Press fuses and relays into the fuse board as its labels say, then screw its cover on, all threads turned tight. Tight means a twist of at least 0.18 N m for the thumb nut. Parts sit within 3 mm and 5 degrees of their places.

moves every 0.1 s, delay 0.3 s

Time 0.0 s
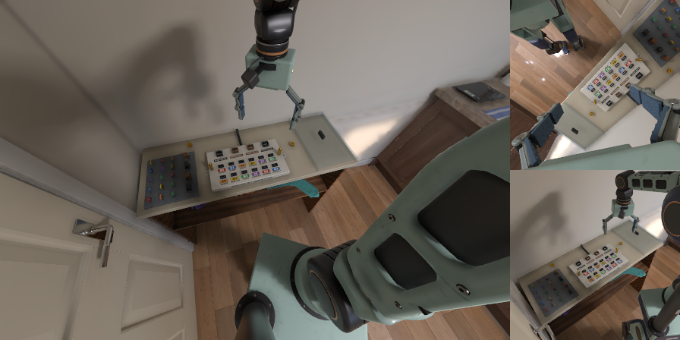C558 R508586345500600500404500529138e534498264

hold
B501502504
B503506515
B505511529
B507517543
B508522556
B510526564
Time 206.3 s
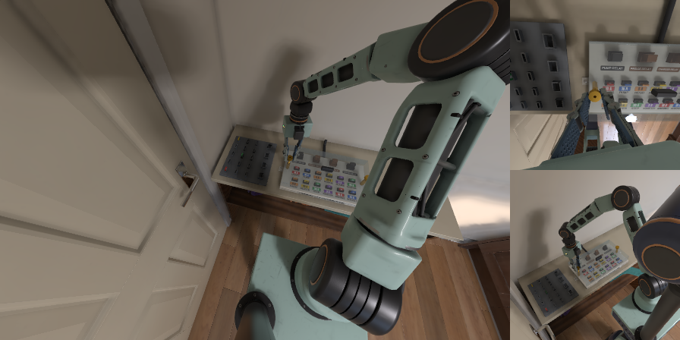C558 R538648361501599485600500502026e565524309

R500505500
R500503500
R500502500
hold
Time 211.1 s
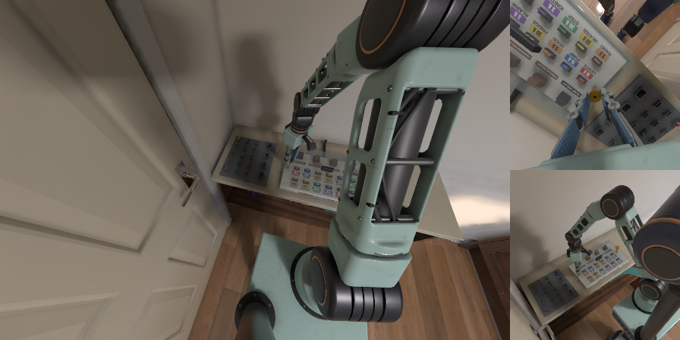C558 R538651361500600500412500452026e538515304

R500502499500557500500
R500503499499557500500
R500503499499557500500e477505502
R500503499499556500500
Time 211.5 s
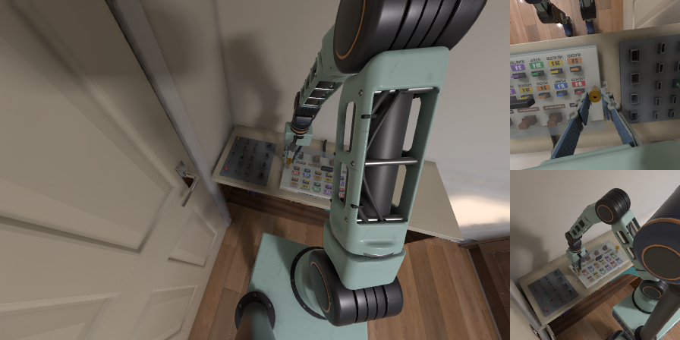C558 R538651361500600501406500533026e531515304

R499503499499555499500
R500503499500555499500
R500503499500555500500
R500503499500557500500
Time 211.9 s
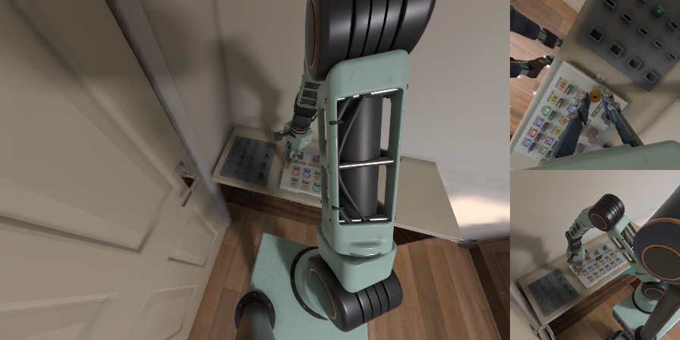C558 R538651361500600500463500593026e522517304

R500503499499556500500
R499503499499557500500
R499503499499557499500
R500503499499555499500
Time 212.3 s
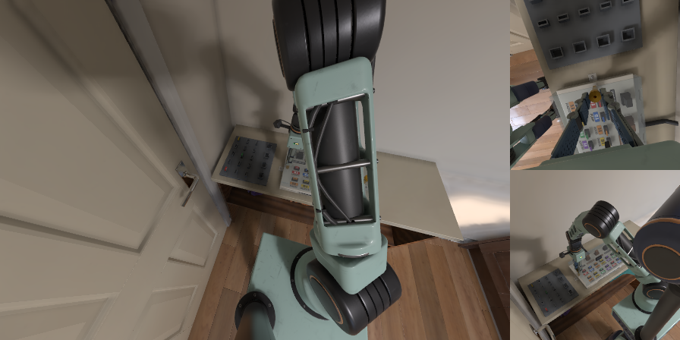C558 R538651361499600501544500590026e514519304

R500503499500553500500
R500503499500547500500
R500503499499535500500
R499503499499521500500e487509501
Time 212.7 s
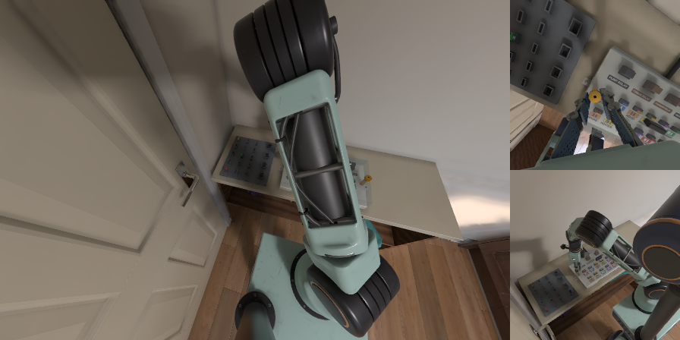C558 R538651361500600501596500528026e506523304

R499503499500512499510
R500503499500505499509
R500502499499501500500
hold
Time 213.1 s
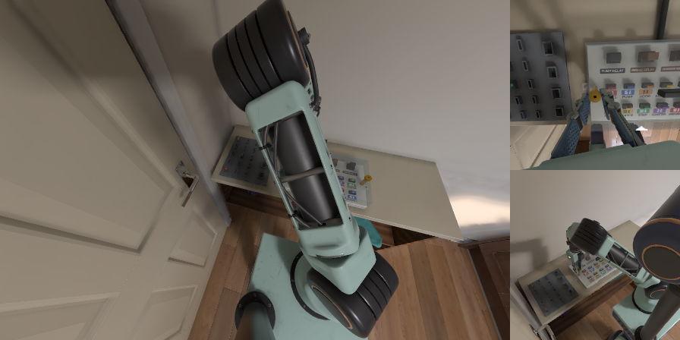C558 R538651361500600501600500491026e500526304

R500500500500497500500
R500501500500487500500
R500500500500474500500
R500500500500460500500
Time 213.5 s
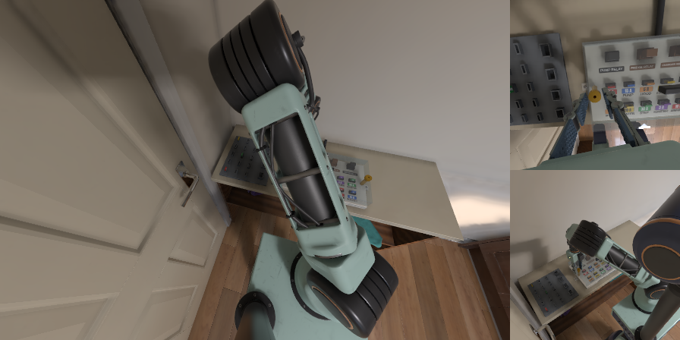C558 R538651361500600500600500491035e500526304

R500500499500449500500
R500500500500444500500
R500499500500444500500
R500500500499444501500
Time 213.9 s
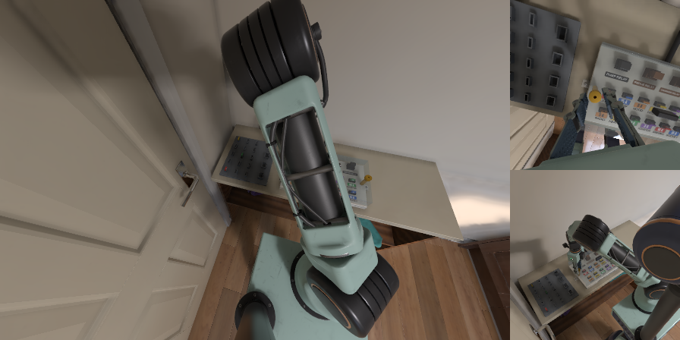C558 R538652360500600500589500545035e506523304

R500500500499444501500
R500500501500443500500
R500500500500444500500
R500500500500445500500
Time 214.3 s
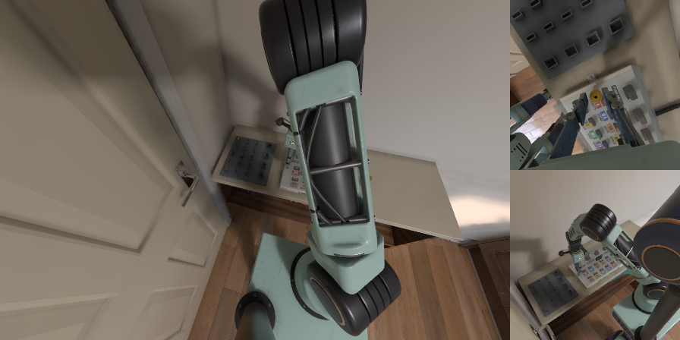C558 R538652360500600500525500597035e516519304

R500500500500445501500
R500500499500444501500
R500499500500443500500
R500500500500443500500
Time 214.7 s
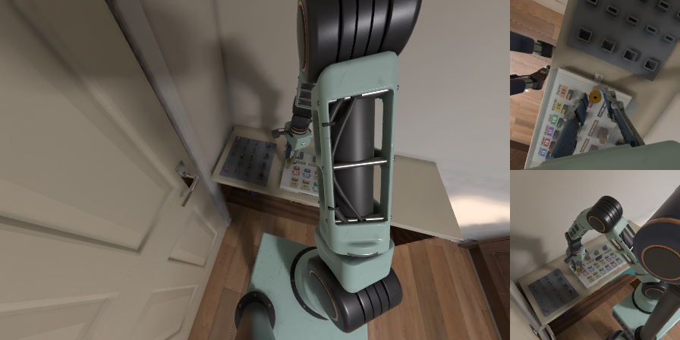C558 R538652360500600500445500584035e524517304

R500500500500444500500
R500500500500445500500e515499501
R500500500500444500500
R500500501500443500500
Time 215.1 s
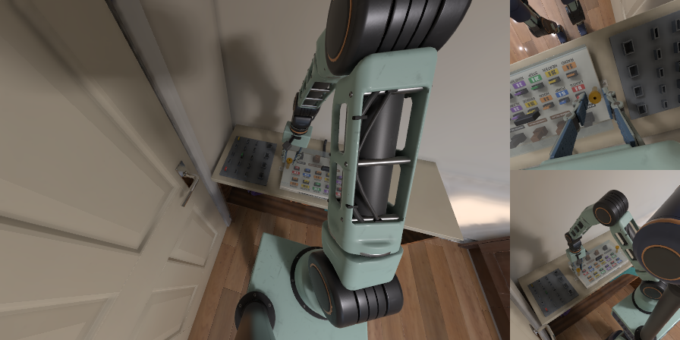C558 R538652360500600500401500514035e533515304

R500500500500444501500
R500500500500444500500
R500500500500444500500
R500500500500444500500
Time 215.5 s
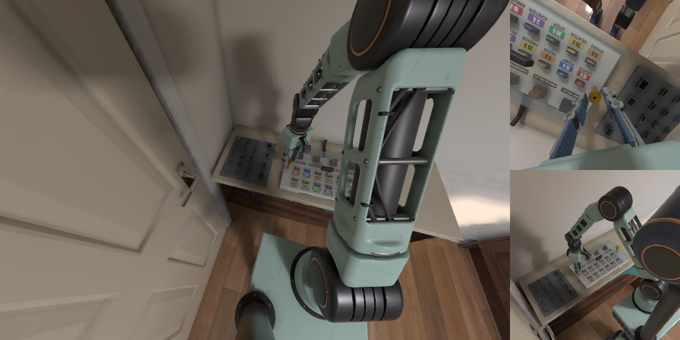C558 R538652360500600500424500435035e540515304

R501500500500444500500
R500500500500443500500e516502500
R500500500500443500500
R500500500500443500500
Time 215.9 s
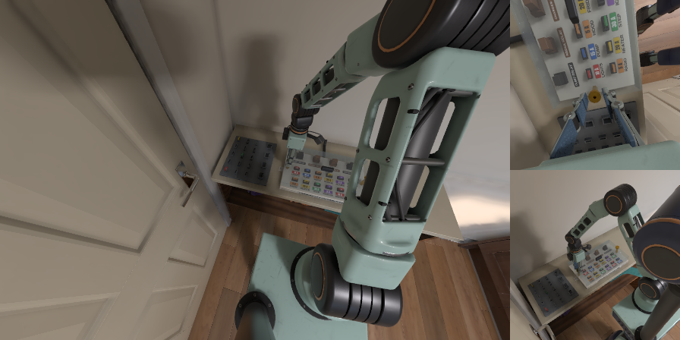C558 R538652360500600500496500400035e548516304

R500500500500445500500
R500500500500444500500
R500500500500445500500
R500500500500454501500
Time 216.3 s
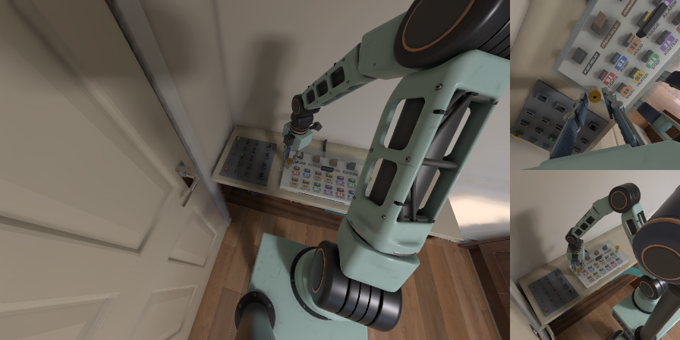C558 R538652360501600500572500431035e556517304

R500500500500466501500
R500500500500478500500
R500500501500488500487
hold
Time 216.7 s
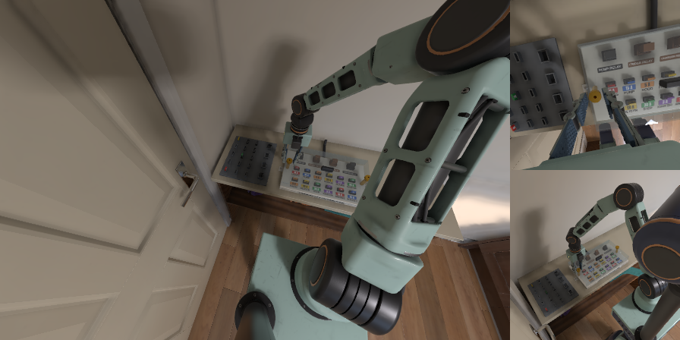C558 R538652360500600500600500492035e563520305

R500500500
hold
hold
hold
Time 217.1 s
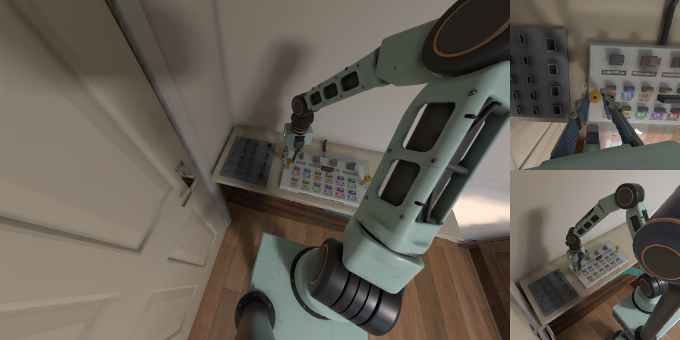C558 R538652361500600500600500503026e564520305

R500500499500500500495
hold
hold
hold
hold
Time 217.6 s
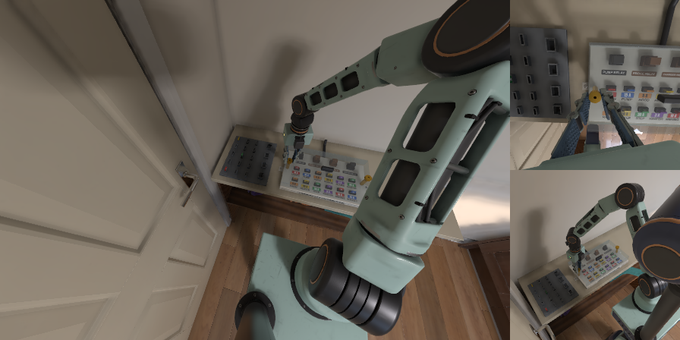C558 R538652360500600500600500503025e564520304

R500500499500513500500
R500500499500527500500
R500500499500541500500
R500500499499551500500
R499500499499556500500e477494500
R499500499500557500500
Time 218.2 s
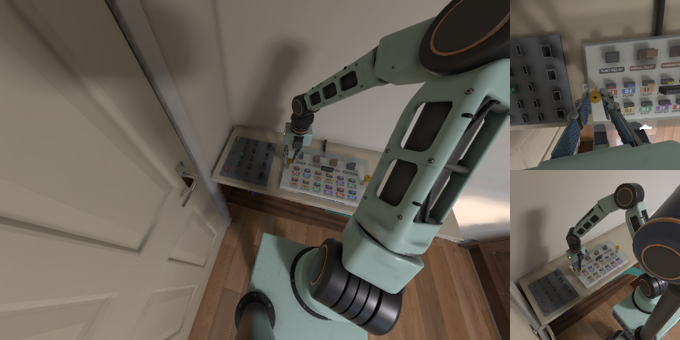C558 R538652361500600500597500477025e561519304

R499501499500556500500
R500501500499556500500
R500501500499556500500
R500501500499556500500
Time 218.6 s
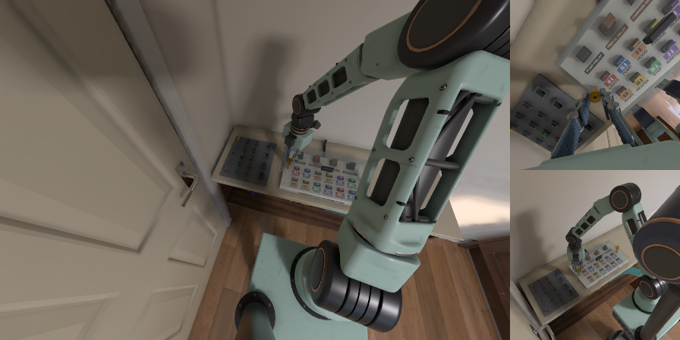C558 R538652360500600501549501413024e552516304

R500501499499556500500
R500501499499555500500
R500501499499556500500
R500501499499556500500
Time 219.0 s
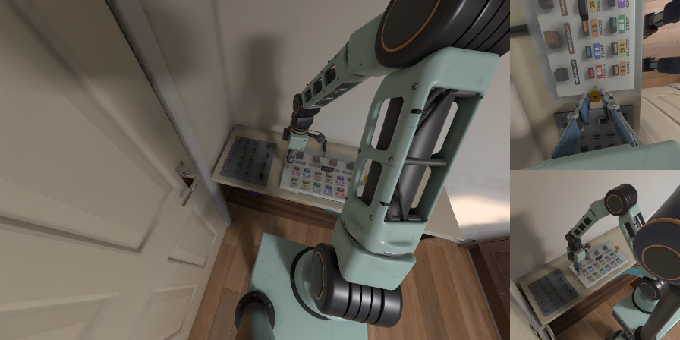C558 R538652361500600500467500406024e544515304

R500501499499557500500
R500501499499557500500
R500501499499557500500
R500501499499556500500
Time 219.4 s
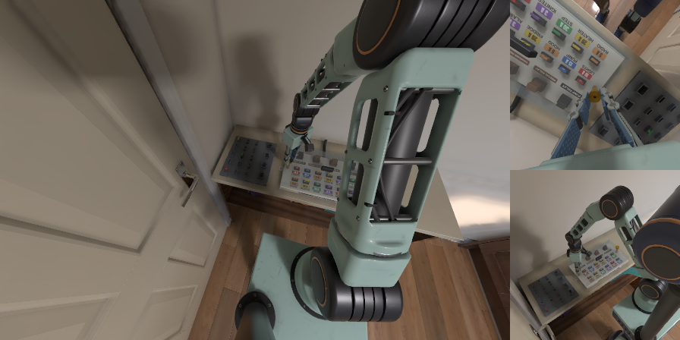C558 R538652361500600501408500461024e537515304

R500501498499557500500e478503501
R499501498500556500500
R499501498500557500500
R499501499499556500500
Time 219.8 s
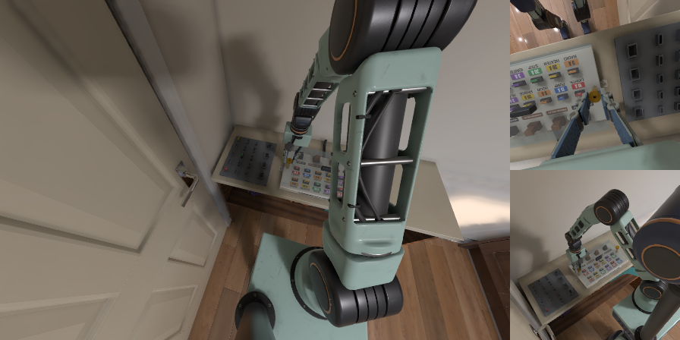C558 R538652361500600500410500543024e528516304

R499501499499555500500
R499501499500555500500
R499501499500557500500
R499502499500556500500
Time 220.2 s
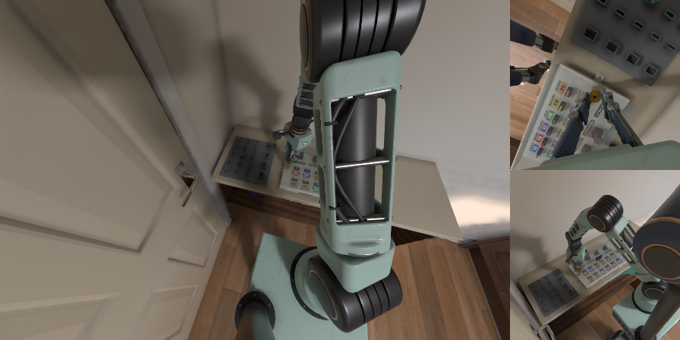C558 R538652361500600500472500596024e520518304

R499502499500556500500
R499502499500556500500
R499502499500557500500
R499502499500554500500e476513501
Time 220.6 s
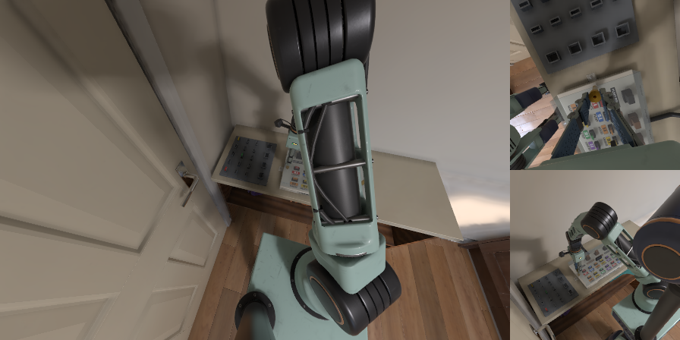C558 R538652361500600500553500585024e512521304

R499502499499546500500
R499502499499534500500
R499502499499522500500
R500502499500512500511
